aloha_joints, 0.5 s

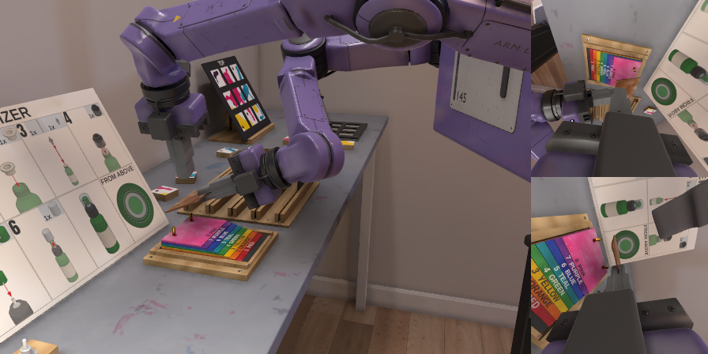R joints 84 22 69 107 -118 -125 73, 561 -99 961, 84 -38 -40, 36 -17 92, 1. L joints 109 -3 52 47 -6 -88 125, 594 -35 1028, -13 -27 -96, 91 -42 0, 0. Torso joints 791. Base. Camera 554 752 1273, -11 -94 -32, -99 11 -1
[1.900, -0.046, 0.905, 0.829, -0.099, -1.536, 2.184, 0.00, 1.474, 0.387, 1.196, 1.865, -2.063, -2.189, 1.276, 0.01, 0.791, 0.000, 0.000, 0.000]

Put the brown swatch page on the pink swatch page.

[1.901, -0.046, 0.905, 0.829, -0.099, -1.537, 2.184, 0.00, 1.414, 0.275, 1.153, 1.733, -2.119, -2.243, 1.347, 0.00, 0.791, 0.000, 0.000, -0.001]
